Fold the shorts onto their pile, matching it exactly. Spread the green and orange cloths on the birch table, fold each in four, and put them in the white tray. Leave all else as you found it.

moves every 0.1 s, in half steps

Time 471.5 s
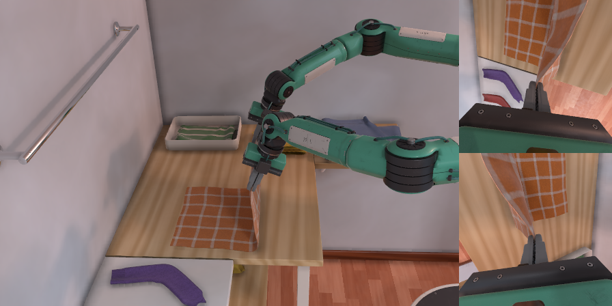C532 R514711604462593504408462509002e614641648 L509712537463593503592538491002e592650466

R525498494 L525498494e500494487 B512499500
R525496494 L525498494 B512498500
R525498494 L526500492 B512498500
R527496495 L527498495 B513498500
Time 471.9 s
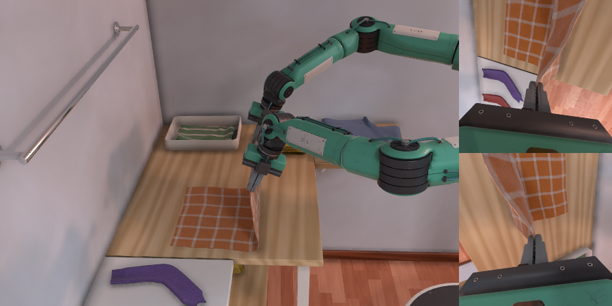C532 R514711604462593504408462509002e611639652 L509712537463593503592538491002e588648462

R530498494 L530496494 B514499500
R530500494 L531500492 B514499500
R530498494 L531498492 B515499500
R531496492 L531498492 B515498500
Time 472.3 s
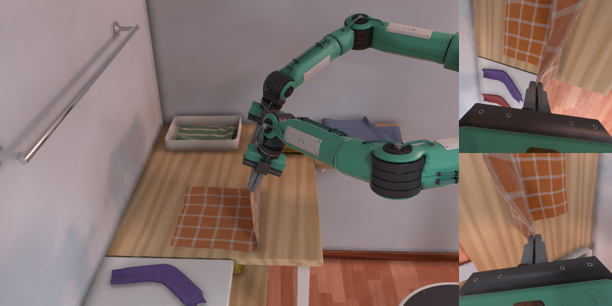C532 R514711604462593504408462509002e607638657 L509712536463593503592538491002e583648459

R531498492 L532498495 B516498500
R532500493e504492506 L532498493 B516498500
R534498493 L532496493 B516498500
R535496491 L533498491 B516498500
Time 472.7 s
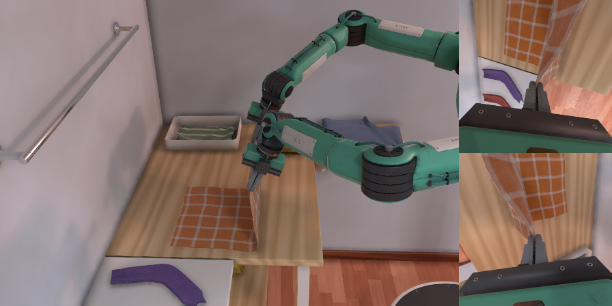C532 R514711604462593503408462509002e602636661 L508712537463593504592537491002e578647456

R537498492 L535498491e506492483 B517498500
R534498493 L535498491e506492483 B517498500
R532500493 L534500493 B517498500
R532496493e504490506 L535498491 B517498500
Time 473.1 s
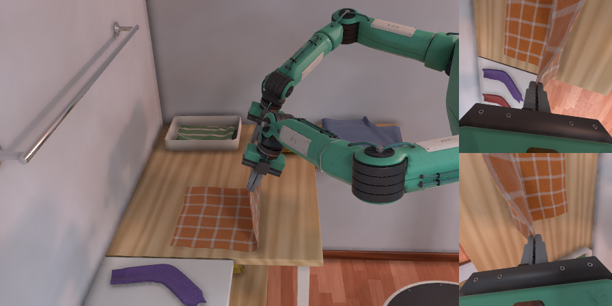C532 R514711604462593503408462509002e598636666 L508712537463593504592538491002e572646453

R537498492 L537498492 B518498500
R537498492 L537498492 B518498500
R537500492 L537500492 B518498500
R535498491 L535498491 B518498500
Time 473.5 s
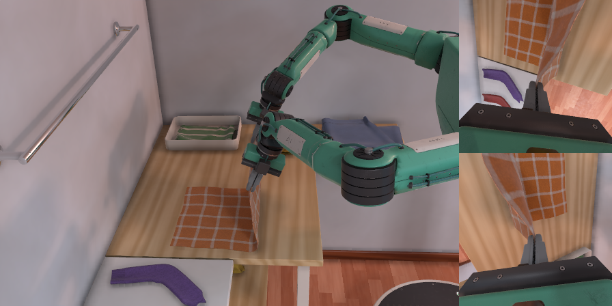C532 R513711604463593503408462509002e592634670 L508712537463593503592537491002e566645450

R537498492 L537498492 B518498499
R537498492 L537498492 B518498499
R537498492 L537498492 B518498500
R535498491 L535498491 B518498500
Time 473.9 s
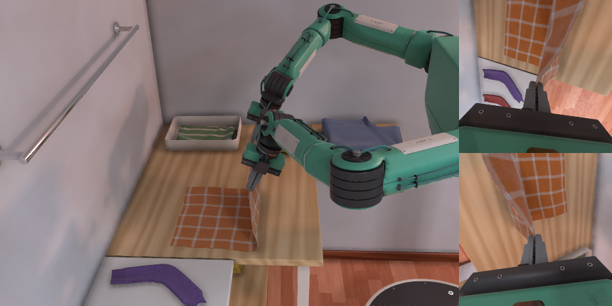C532 R513711604463593503408462509002e586634674 L508712537463593504592537491002e560645448

R535498491e505490504 L535500491 B518498500
R535498491e505490504 L537498492 B518498500
R537498492 L537498492 B517498500
R537500492 L535498491 B517498500
